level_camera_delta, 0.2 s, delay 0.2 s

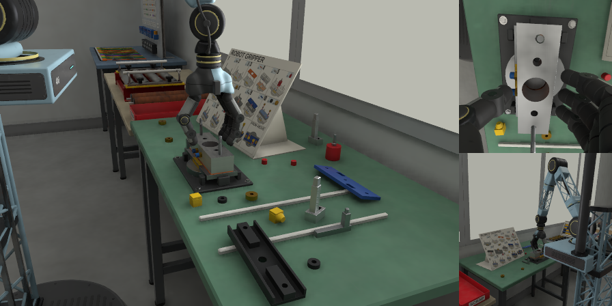R -47 321 943, 1 100 0, 93 -1 36, 66, tips 0 -46 176, 30 44 178, 0 44 178, -30 44 178. Base. Camera 423, 0 36 93, 100 -1 0

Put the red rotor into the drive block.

R500485500500500500501t500500500i500500500m500500500r500500500 B500500500
